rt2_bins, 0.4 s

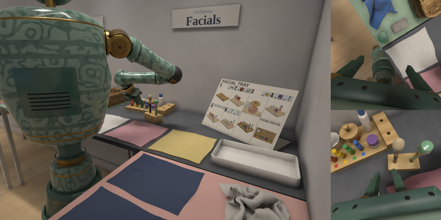R 307 -359 110, 29 -51 -81, -83 -56 5, 32. L 344 59 228, 0 0 -100, 0 -100 0, 110. Base. Camera -855 -192 448, 91 -26 -31, -27 -96 1

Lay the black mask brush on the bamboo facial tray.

0 118 109 120 121 115 102 182 128 128 128 128 128 128 0 128 128 128
